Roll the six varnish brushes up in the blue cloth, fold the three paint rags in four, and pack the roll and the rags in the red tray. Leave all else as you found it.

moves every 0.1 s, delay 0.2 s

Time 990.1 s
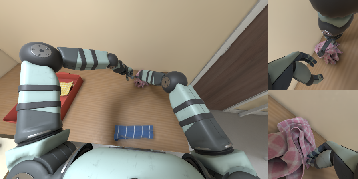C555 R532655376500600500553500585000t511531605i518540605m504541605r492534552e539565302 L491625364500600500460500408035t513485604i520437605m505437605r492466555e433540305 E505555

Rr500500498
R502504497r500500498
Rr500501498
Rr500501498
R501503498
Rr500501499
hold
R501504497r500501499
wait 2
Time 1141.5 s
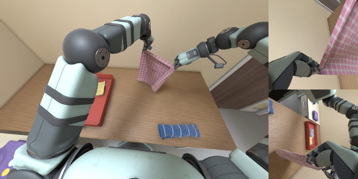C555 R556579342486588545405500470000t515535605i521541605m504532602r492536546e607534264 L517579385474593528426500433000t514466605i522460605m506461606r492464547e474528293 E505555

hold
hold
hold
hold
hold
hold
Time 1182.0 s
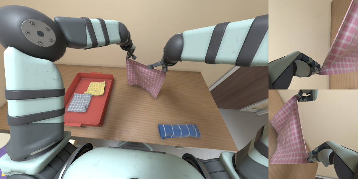C555 R543586341524597499508499600000t514537605i521544606m504539604r492536547e560505264 L490588377469593522443500418000t514465605i523460605m506461606r492464547e454519292 E505555

R490506484 L489506484
R490507484 L490506485
R490508484 L490508485
R491509485 L490509485
R491510485 L491509485
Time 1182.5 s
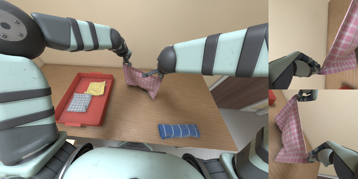C555 R537590333525597499508499600000t514537605i521544606m504539604r492536547e557504262 L485592369469593521443500418000t514465605i523460605m506461606r492464547e447515288 E505555

R491511485 L491510486
R491511486 L491511486
R492511486 L491511486
R492512486 L491511487
R493513487 L492512488
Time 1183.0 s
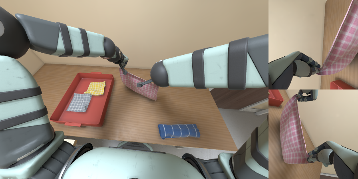C555 R532596325525597499508499600000t514537605i521544606m504539604r492536547e553504262 L480598361469593521443500418000t514465605i523460605m506461606r492464547e442514286 E505555

R493513488e492504508 L493513488
R493513488e491505508 L493513488
R494514488 L493513489
R494513489 L493513489
R494512489500501500500 L493513489
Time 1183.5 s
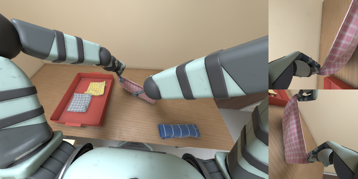C555 R528603319525597499508499600000t514537605i521544606m504539604r492536547e548505264 L475605355469593521443500418000t514465605i523460605m506461606r492464547e438514286 E505555

R494512489 L493512489
R494513490 L494512490
R495513490e494508512 L494512491
R495512491e498510516 L495512491
R496512492e496509513 L496512491
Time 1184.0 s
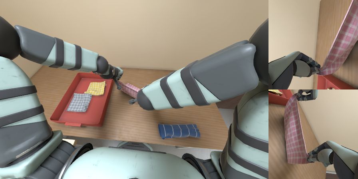C555 R524611314525597499509499600000t514537605i521544606m504539604r492536547e541508266 L472612350469593521443500418000t514465605i523460605m506461606r492464547e436516287 E505555

R497512492e492508508 L496511492500500501500
R497511492e492508508 L496511493
R497511492e494509511 L496511493
R497511493e495510512 L497511494
R498510495e496510511 L497510495
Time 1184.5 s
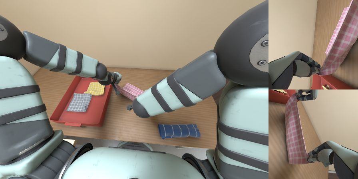C555 R522617310525597499509499600000t514537605i521544606m504539604r492536547e538512272 L469619346469593521443500418000t514465605i523460605m506461606r492464547e435518289 E505555

R499506497 L498505497
R500502498 L500501498
hold
L501499499
hold
